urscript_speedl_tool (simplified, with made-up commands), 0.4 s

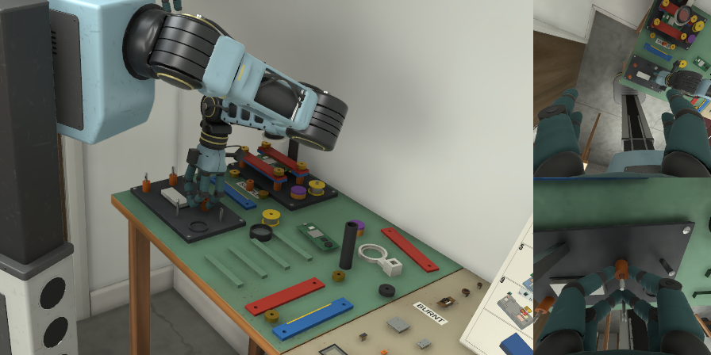R -92 720 1293, -16 98 -13, 57 -1 -82, 11, tips 19 -14 130, 19 13 131, -19 5 130, -19 -5 130. L -231 321 1450, 0 100 0, 86 0 -50, 112, tips 19 66 131, 19 -66 131, -19 -66 131, -19 66 131. Base. Camera 759, 4 45 89, 100 -8 0

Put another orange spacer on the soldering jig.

right: speedl(in_tool([0.001, -0.002, 0.004, 0.00, 0.00, 0.00]), a=5)
right: rq_move(255)
right: set_thumb([0.000, -0.046, 0.018])
right: set_index([0.000, 0.077, 0.042])
right: set_middle([0.000, 0.063, 0.038])
right: set_ring([0.000, -0.063, 0.038])
left: speedl(in_tool([0.000, 0.000, 0.000, 0.00, 0.00, 0.00]), a=5)
left: rq_move(0)
left: set_thumb([0.000, 0.000, 0.000])
left: set_index([0.000, 0.000, 0.000])
left: set_middle([0.000, 0.000, 0.000])
left: set_ring([0.000, 0.000, 0.000])
set_base([0.000, 0.000, 0.000])
